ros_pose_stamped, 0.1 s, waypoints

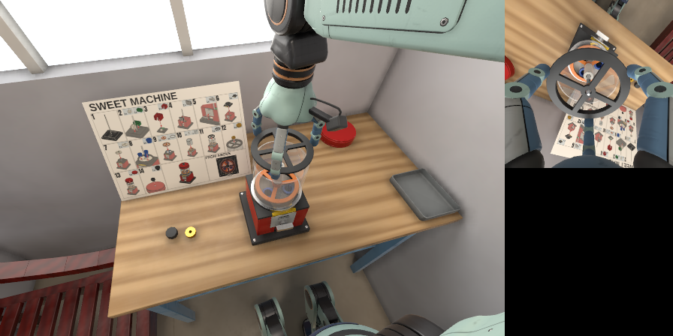R 347 44 290, 0 0 -100, 3 100 0, 121, tips 0 -70 147, 59 33 147, -58 34 147. Base. Camera 63 189 619, 59 -17 -79, -28 -96 0
pose: {position: {x: 0.3474, y: 0.0437, z: 0.2896}, orientation: {x: 0.013, y: 1.000, z: -0.001, w: 0.000}}
gripper: {position: 0.1210}
thumb: {thumb_x: 0.0000, thumb_y: -0.0702, thumb_z: 0.1473}
index: {index_x: 0.0589, index_y: 0.0332, index_z: 0.1469}
middle: {middle_x: -0.0584, middle_y: 0.0341, middle_z: 0.1473}
base: {forward: 0.0000, left: 0.0000, turn_left: 0.000}

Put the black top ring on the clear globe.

pose: {position: {x: 0.3474, y: 0.0437, z: 0.2836}, orientation: {x: 0.014, y: 1.000, z: -0.002, w: 0.004}}
gripper: {position: 0.1069}
thumb: {thumb_x: 0.0000, thumb_y: -0.0557, thumb_z: 0.1489}
index: {index_x: 0.0401, index_y: 0.0228, index_z: 0.1486}
middle: {middle_x: -0.0408, middle_y: 0.0232, middle_z: 0.1491}
base: {forward: 0.0007, left: -0.0006, turn_left: 0.000}
